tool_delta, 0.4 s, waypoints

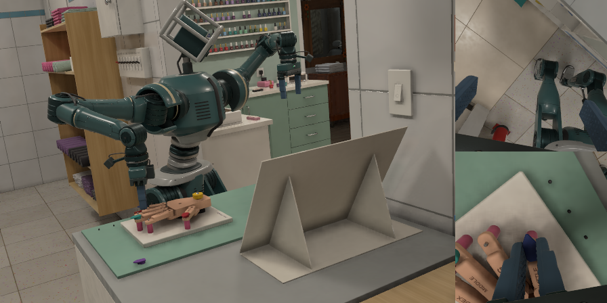R -300 458 1416, -1 100 -1, -10 1 99, 13. L 226 251 1999, 0 100 0, -58 0 -81, 110. Base. Camera 529, -2 22 97, 99 11 0

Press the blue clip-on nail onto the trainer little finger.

R500500497499500500487 L501502499500500500500 B500500500
